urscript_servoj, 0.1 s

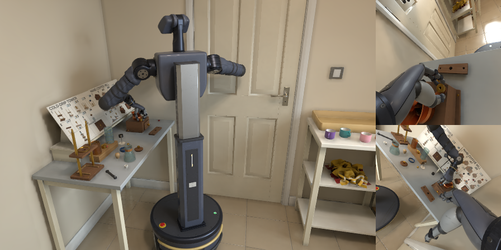R joints 61 60 -71 133 82 -58 -11, 359 -111 1047, 0 0 -100, 18 98 0, 96, tips 15 -12 123, 21 106 124, 4 106 125, -13 107 122, -28 104 102. L joints 23 46 -38 93 84 -71 -66, 442 220 867, -3 1 -100, -5 100 1, 25, tips 12 -23 125, 30 -60 126, 7 -66 126, -10 -42 62, -21 -41 56. Torso joints 805. Base. Camera -1477 403 1541, 89 -26 -36, -29 -96 -3
servoj([1.0593, 1.0416, -1.2396, 2.3197, 1.4253, -1.0185, -0.1978]) # right
rq_move(0) # right
set_thumb([0.015, -0.012, 0.123]) # right
set_index([0.021, 0.106, 0.124]) # right
set_middle([0.004, 0.106, 0.125]) # right
set_ring([-0.013, 0.107, 0.122]) # right
set_little([-0.028, 0.104, 0.102]) # right
servoj([0.4095, 0.8017, -0.6641, 1.6213, 1.4623, -1.2405, -1.1488]) # left
rq_move(189) # left
set_thumb([0.012, -0.023, 0.125]) # left
set_index([0.030, -0.060, 0.126]) # left
set_middle([0.007, -0.066, 0.126]) # left
set_ring([-0.010, -0.042, 0.062]) # left
set_little([-0.021, -0.041, 0.056]) # left
set_torso([0.805])
set_base([0.000, 0.000, 0.0000])

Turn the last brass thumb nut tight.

servoj([1.0599, 1.0397, -1.2398, 2.3181, 1.4253, -1.0194, -0.1974]) # right
servoj([0.4118, 0.7991, -0.6650, 1.6137, 1.4643, -1.2439, -1.1500]) # left
rq_move(191) # left
set_thumb([0.023, -0.024, 0.125]) # left
set_index([0.021, -0.066, 0.126]) # left
set_middle([-0.001, -0.060, 0.126]) # left
set_base([0.000, 0.000, -0.0002])
